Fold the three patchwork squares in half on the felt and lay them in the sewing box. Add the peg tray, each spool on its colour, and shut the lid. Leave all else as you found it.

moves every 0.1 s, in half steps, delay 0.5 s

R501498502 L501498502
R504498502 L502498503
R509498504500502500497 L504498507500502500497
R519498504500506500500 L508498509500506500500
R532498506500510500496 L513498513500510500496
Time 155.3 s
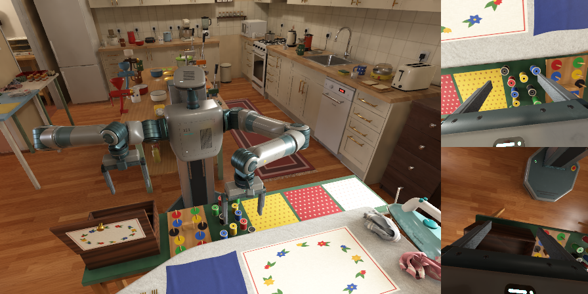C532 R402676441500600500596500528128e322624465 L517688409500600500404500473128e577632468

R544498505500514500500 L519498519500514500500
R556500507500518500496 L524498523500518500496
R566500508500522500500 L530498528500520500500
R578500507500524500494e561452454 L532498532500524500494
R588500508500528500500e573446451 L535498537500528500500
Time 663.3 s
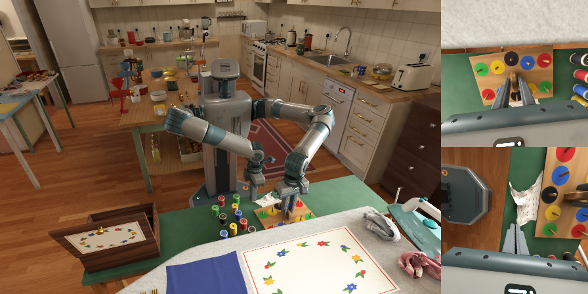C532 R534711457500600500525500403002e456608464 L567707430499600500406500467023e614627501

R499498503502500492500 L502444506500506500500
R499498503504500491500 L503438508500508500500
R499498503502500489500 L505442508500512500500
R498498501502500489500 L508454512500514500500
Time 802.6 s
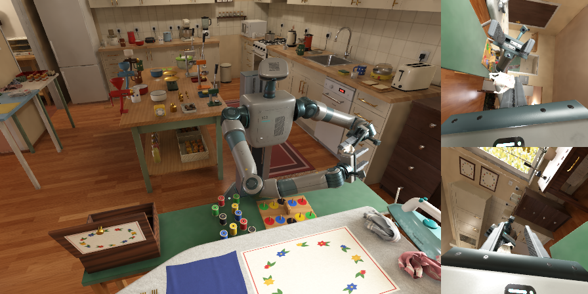C532 R669670484580500559517596476056e535695461 L642666494420499440518404479002e723695610

R497496502 L497496502
R497488502e502490503 L497488502e503480501
R498474501e502478503 L497474502e503468501
R498460501e502462503 L497460502502500499500e500456500
R497448502e504452502 L498448501e499450498
R497436502e503442501 L498436501e501442497
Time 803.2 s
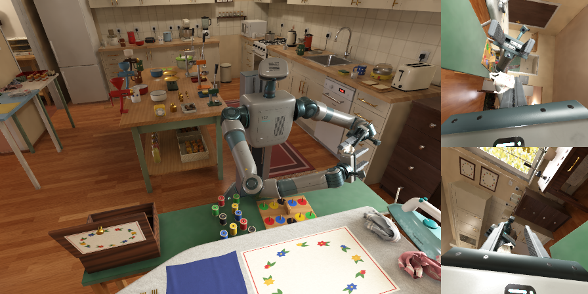C532 R669670484580500559517596476056e535695461 L642666494420499440518404479002e723695610

R497426502e503434498 L498426501e504434495
R498430501e503434498 L497430502e503436498
R498434501e502438499 L497436502e502440499
R498442501e503444501 L497442502e500446500
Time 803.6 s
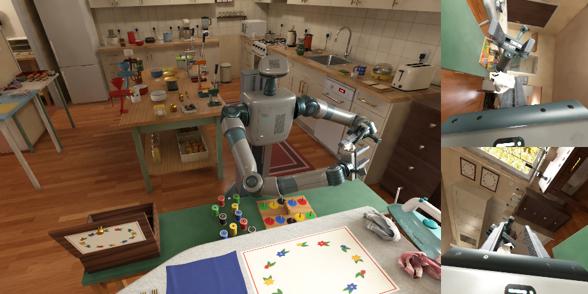C532 R669666484580500559517596476056e535692461 L642662494420499440518404478002e723691610

R497442502e503446501 L498442501e499448498
R497440502e503444501 L498440501e499446498
R497440502e503444501 L498440501e499446498
R497440502e503444501 L497440502e499446498
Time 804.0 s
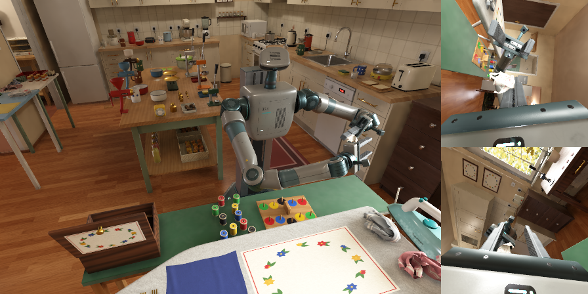C532 R669655484580500559517596476056e535682461 L642651494420499440517404478002e724680610

R497442502e503444501 L497442502e499446498
R498442501e503444501 L497442502e499446498
R498444501e503446501 L497444502e498448501
R498442501e503446501 L497444502e499448498
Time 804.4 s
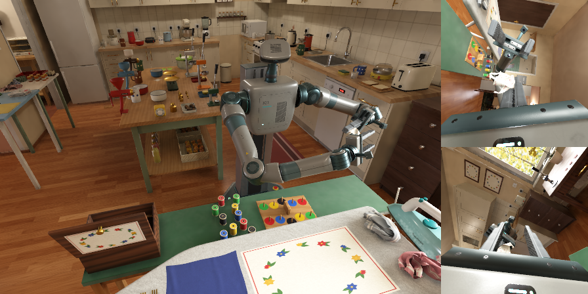C532 R669646484580500559517596476056e535672461 L642641494420499440517404478002e724671610

R497444502e503448501 L497444502e499448498
R497444502e503448501 L498444501e499448498
R497442502e503446501 L498444501e499448498
R497446502e502448503 L498448501e497450499
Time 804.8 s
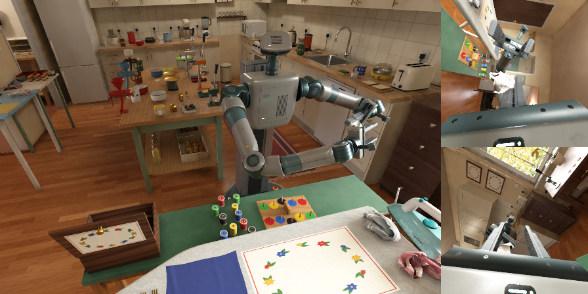C532 R669636484580500559517596476056e535663461 L642632494420499440517404478002e724661610

R497454502e503452505 L497456502e494456502
R497468502e503466505 L498468504e494470502
Re502482503 Le496484500
hold
